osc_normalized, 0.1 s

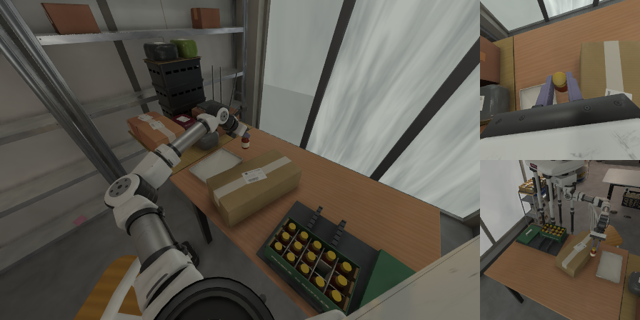R 856 -284 254, 31 -63 -71, -90 -43 -1, 24. Base. Head -21 41. Camera 249 -30 670, 70 -26 -66, -35 -94 0

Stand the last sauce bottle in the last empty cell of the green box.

[-0.145, -0.040, -0.001, 0.003, 0.002, -0.110, 0.64, 0.000, 0.000, 0.000, 0.000, 0.000]
